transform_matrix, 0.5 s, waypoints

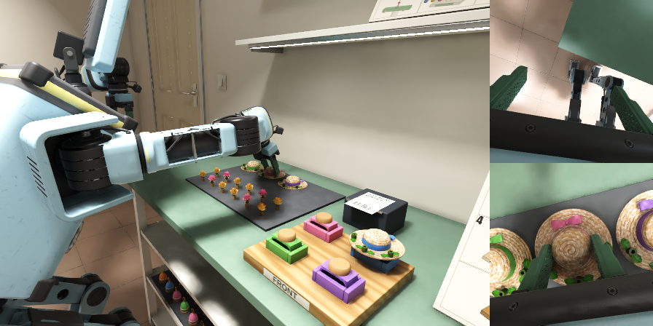R 747 -192 36, 42 -8 -90, -17 -98 0, 50. L 366 215 205, 0 0 -100, 0 -100 0, 110. Base. Camera -104 -849 407, 69 65 -31, 68 -73 0
right matrix: 0.890 -0.173 0.422 0.747 -0.156 -0.985 -0.075 -0.192 0.429 0.001 -0.903 0.036; gripper: 0.050
left matrix: 1.000 0.000 0.000 0.366 0.000 -1.000 -0.001 0.215 0.000 0.001 -1.000 0.205; gripper: 0.110
base: 0.000 0.000 0.000

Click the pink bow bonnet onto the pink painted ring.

right matrix: 0.890 -0.169 0.424 0.725 -0.154 -0.986 -0.071 -0.226 0.430 -0.002 -0.903 0.126; gripper: 0.040
left matrix: 1.000 0.000 0.000 0.366 0.000 -1.000 -0.001 0.214 0.000 0.001 -1.000 0.204
